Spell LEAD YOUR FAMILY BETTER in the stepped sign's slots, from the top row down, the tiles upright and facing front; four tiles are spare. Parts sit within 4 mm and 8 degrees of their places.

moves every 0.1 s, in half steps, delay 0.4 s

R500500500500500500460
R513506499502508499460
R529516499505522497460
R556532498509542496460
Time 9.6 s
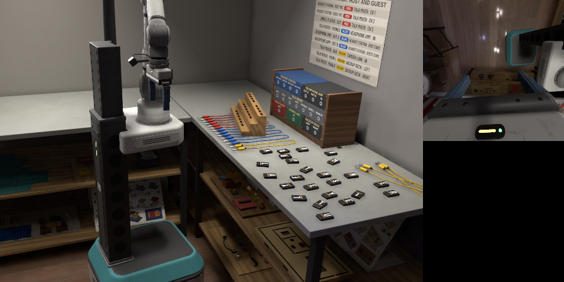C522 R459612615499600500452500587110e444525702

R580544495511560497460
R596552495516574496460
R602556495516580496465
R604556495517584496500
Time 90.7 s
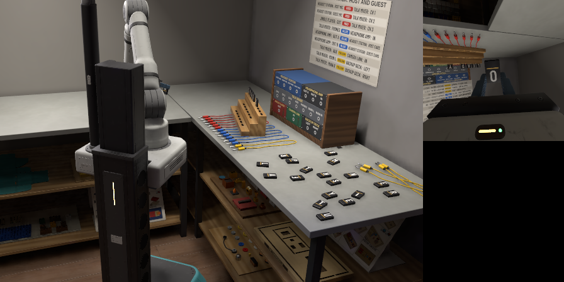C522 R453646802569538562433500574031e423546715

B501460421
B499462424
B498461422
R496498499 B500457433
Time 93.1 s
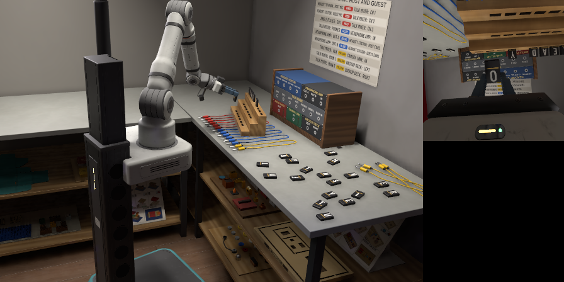C522 R537646778591537516483500598031e469546720

R578516532498506500500
R601520540498508500500
R612516539500508500500
R611516541502508500500
R588516535
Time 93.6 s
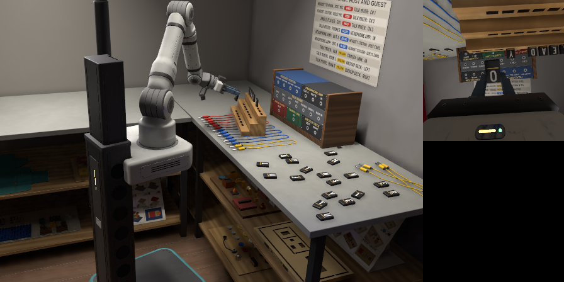C522 R540646781591537515483500599031e471547722

R558512525
R526514513500500500500
R507520504
R500518500
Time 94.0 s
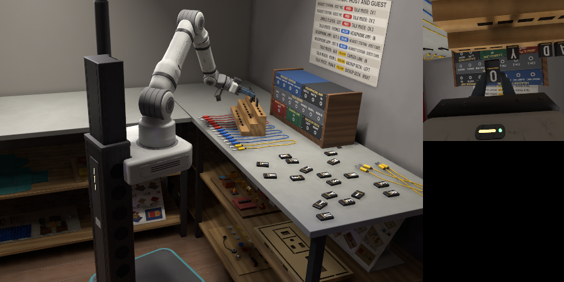C522 R561650789592538510489501599031e482557728

R500510500
hold
hold
R496504499502500486500
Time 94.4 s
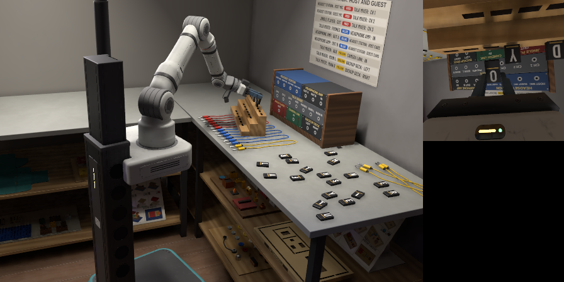C522 R568653792592538509490500600031e486562730

R492506498503500470500
R488510499504500462500
R487510501503500464500
R492514500502500476500
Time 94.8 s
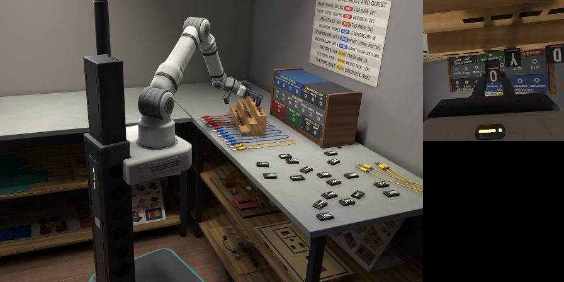C522 R568654792592538509490500600031e487563731

R496520499
R500522500
R500524500
R500524500
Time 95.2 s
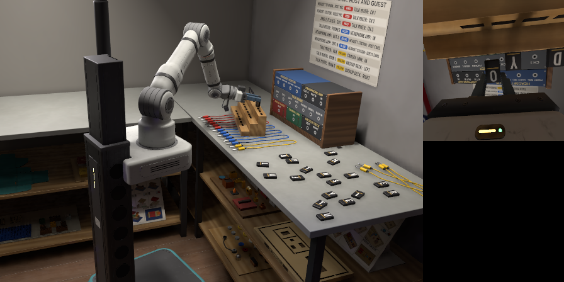C522 R567656792598517509490500600031e487570736

R500518500
R500510498
hold
hold
